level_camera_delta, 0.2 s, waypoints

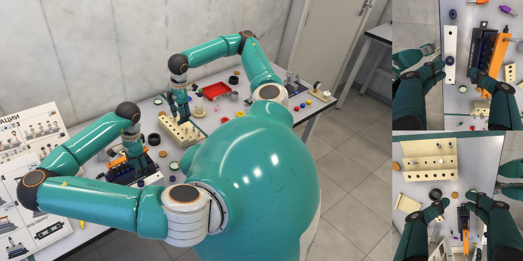R -39 731 874, 0 100 0, 60 0 -80, 29, tips 0 -24 145, 12 22 146, -12 23 147. L -175 767 642, -1 100 -1, -60 0 80, 45, tips 0 32 145, 12 -31 147, -12 -30 146. Base. Camera 924, 3 67 74, 100 -4 0

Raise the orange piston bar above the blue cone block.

R500500500500500500501t500500500i500501500m500500500 L480457521500500500501t500500500i500500500m500500500 B500500500
